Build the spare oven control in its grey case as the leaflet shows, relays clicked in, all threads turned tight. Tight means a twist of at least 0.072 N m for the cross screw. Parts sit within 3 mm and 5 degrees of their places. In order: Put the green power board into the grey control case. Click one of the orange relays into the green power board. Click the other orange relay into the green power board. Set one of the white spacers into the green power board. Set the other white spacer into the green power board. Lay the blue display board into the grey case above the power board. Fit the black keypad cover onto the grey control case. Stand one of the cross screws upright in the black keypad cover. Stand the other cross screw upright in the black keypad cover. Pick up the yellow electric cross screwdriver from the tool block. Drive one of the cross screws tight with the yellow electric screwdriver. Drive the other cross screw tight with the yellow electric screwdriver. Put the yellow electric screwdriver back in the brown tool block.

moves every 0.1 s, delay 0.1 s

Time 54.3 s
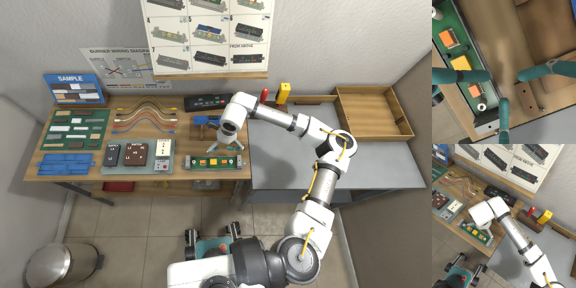C564 R503726357487599510576504565041t500473668i523514667m477514667e597660324

R473512551515469507500e493511503
R480514557514467503500
R488515565513466499500
R495514569512465496500
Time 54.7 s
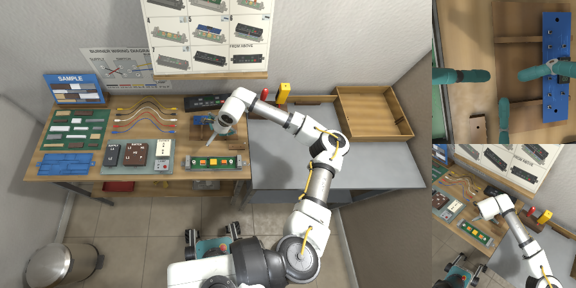C564 R494730375475595518547496588041t500473668i523514667m477514667e594664326

R498509570511466494500
R498504560509470494500
R499501545507477495500
R499499528505485497500
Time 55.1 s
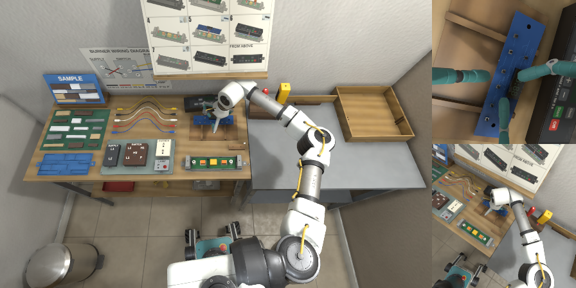C564 R493734399474595518509484598041t500473668i523514667m477514667e582666331

hold
hold
hold
R499499499501500500500
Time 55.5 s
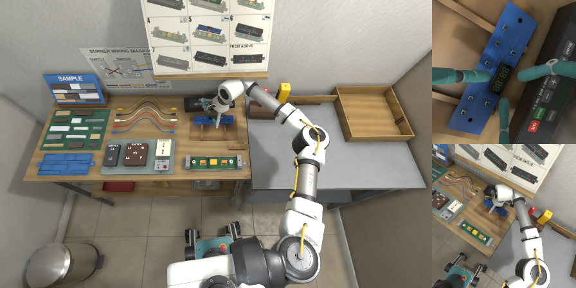C564 R493734403474595518502481598041t500473668i523514667m477514667e580666331

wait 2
R499500499499500498500
R499502500497500495500
R498505501494500491500
R498507502491500487500
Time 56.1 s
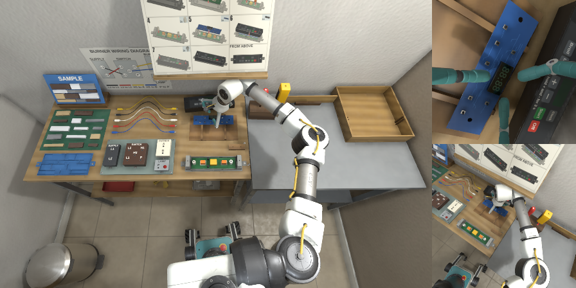C564 R493735403476596517501483598041t500473668i523514667m477514667e577665333

R497509502490500485500
R497509502490500485500
R498510502491500486500
R499510501493500489500
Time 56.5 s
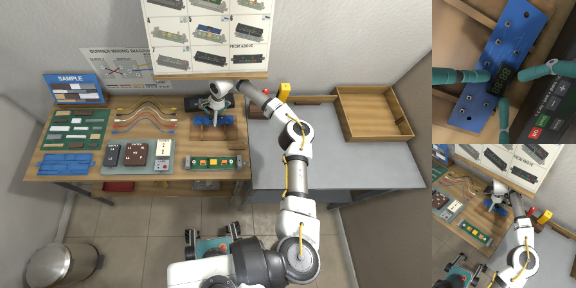C564 R494738403490599507499493600041t500473668i523514667m477514667e565663336

R500507500495500493500
hold
hold
hold
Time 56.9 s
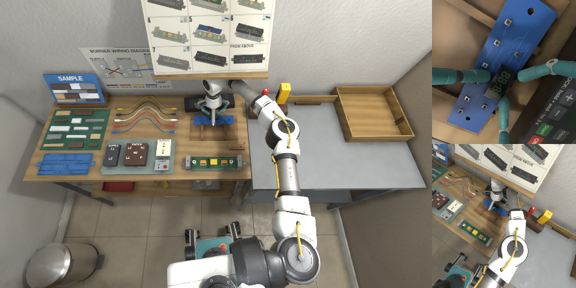C564 R495740404499600500499500600041t500473667i523514667m477514667e556663337

hold
Rt500505500i496497500m504497500
hold
R499500499i496498500m504498500
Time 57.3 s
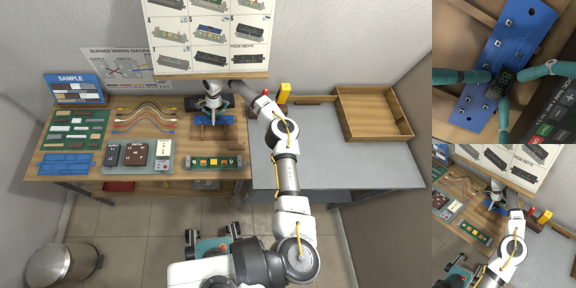C564 R495741404500600500499500600036t500476667i521512667m479512668e555663337

Rt500504501i500501500m504497500
Rt500504501i501500500m504497500
Rt500501500i498499499m501499499
Rt500503498i494496498m505496497
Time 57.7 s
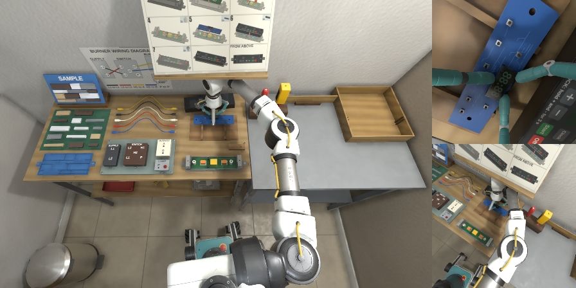C564 R495740404500600500499500600031t500480668i520512668m481512668e555663337

Rt500506496i491494496m508494495
R499496498t500507496i492494496m509494495
R499489497t500509496i493494496m507493496
R499486487i495494497
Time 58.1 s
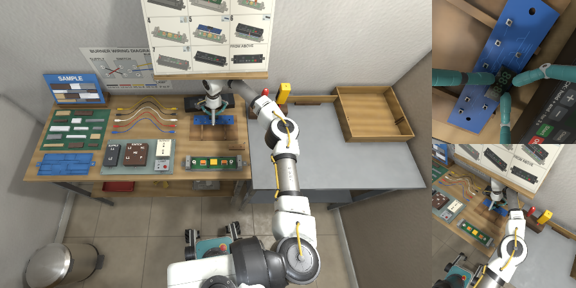C564 R495741403500600500499500600023t500480666i514511666m487511666e555663337

R499487468i497494498m502493498
R500492448i498493498
R501495435
R501495429
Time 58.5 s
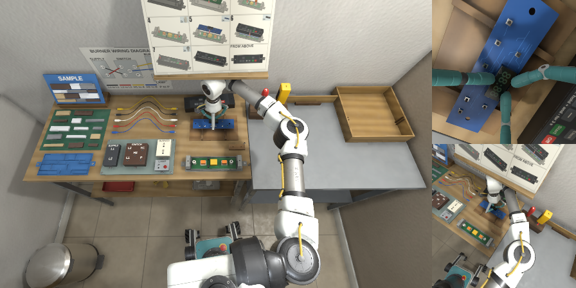C564 R495737393500600501499499600022t500480666i513510666m488510666e563661336

R500494426
R500490428i499492498m501492498
R499485433
R500483444
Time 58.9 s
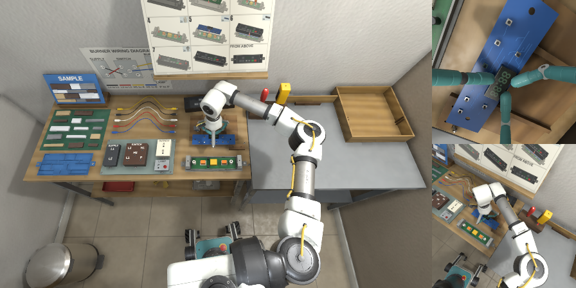C564 R495734367500600501499499600022t500479667i513510666m488510666e578661333

R500487458
R500492473
Ri500492498m500492499
hold
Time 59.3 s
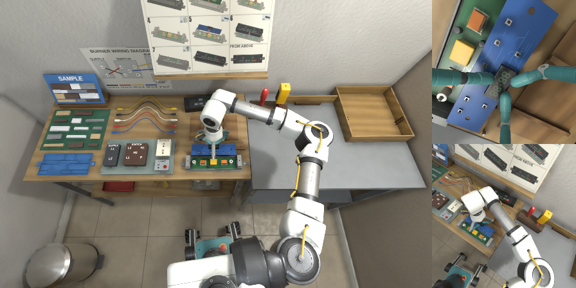C564 R495731356500600501499499600022t500479667i513510666m488510666e581660332

hold
Rt500509496i495495496m505495496
hold
R499499497
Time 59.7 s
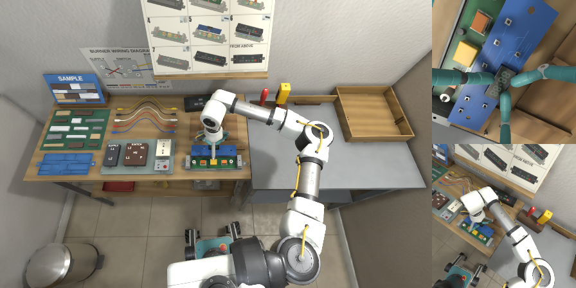C564 R495731356500600500499500600022t500479667i512510666m488510666e581660332

R499499491501500499500
R499499483502500499500
R498498473504500498500i497494498m502494497e504495499
R498498468504500498500
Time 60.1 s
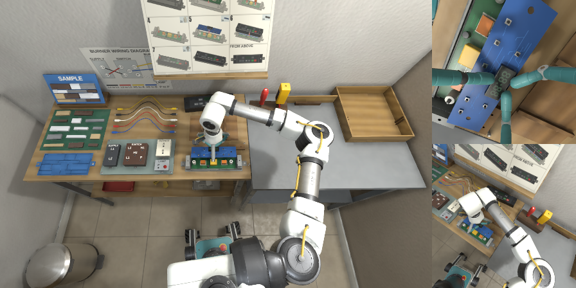C564 R495731353500600501499499600021t500480667i511510665m489510666e581660332

R498501471504499498500
R498505479
R498508489
R499508495
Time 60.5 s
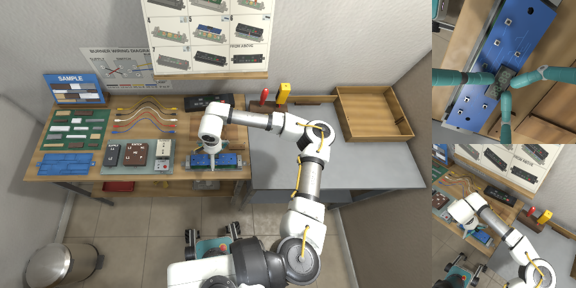C564 R495732345502600506498494600021t500480667i511510666m489510666e582659332

R499508498
R499507499
hold
R499502499
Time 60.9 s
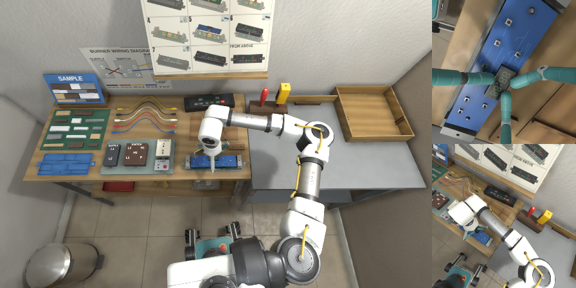C564 R495735344502600506498494600020t500480667i511510666m489510666e582660332

hold
hold
hold
Rt500507497i499495498m502495498
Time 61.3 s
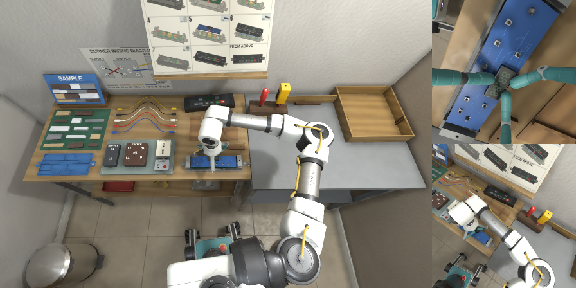C564 R495735344502600506498494600020t500480666i511510666m489510666e582661332

Rt500502499i504498500m496498500
Rt500496500i510502501m490502501
Rt500494501i512503502m488503502
Rt500494501i510503502m490503502
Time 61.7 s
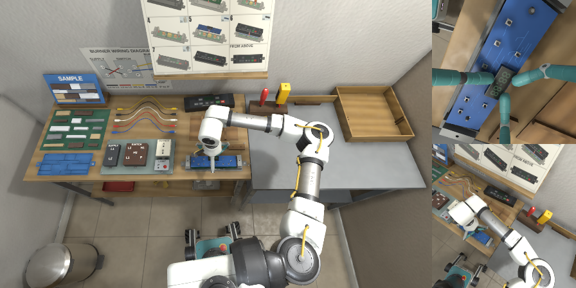C564 R495735344502600505498495600029t500477666i517511666m483511666e582661332

Rt500497501i504502501m496502501
R499497499t500498501m499501500
R499491499t500498501i499500500m501500500
R499481499
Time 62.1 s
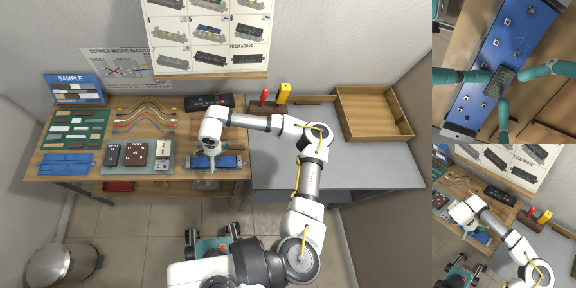C564 R495735344502600505498495600041t500473667i523513667m477513668e582661332

R499470499t500501500
R499466499t500501500
R499470499
R499479498
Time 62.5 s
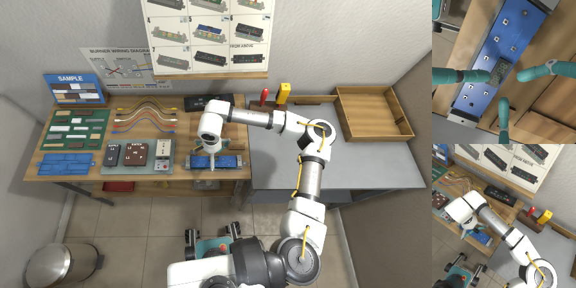C564 R495726344502600506498494600040t500473668i523513667m477513668e582657332

hold
hold
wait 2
Rt500497504i502501504m498501504
Rt500482518i515508518m485508518
